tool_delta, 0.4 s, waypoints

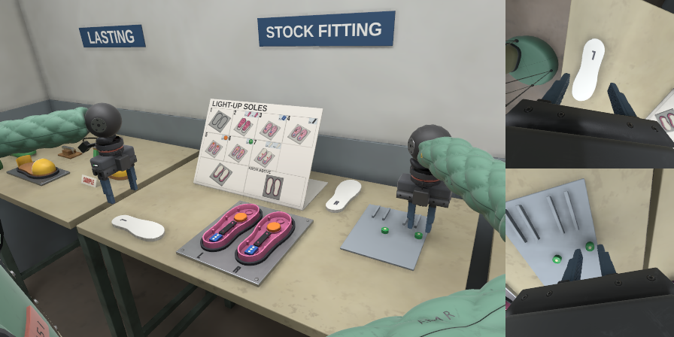R 362 530 749, 0 100 0, 84 0 -55, 29. L -401 460 898, 0 100 0, 50 0 87, 71. Base. Camera 574, -3 42 91, 100 8 0

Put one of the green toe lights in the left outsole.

R501501520501500501500 L500500500 B500500500
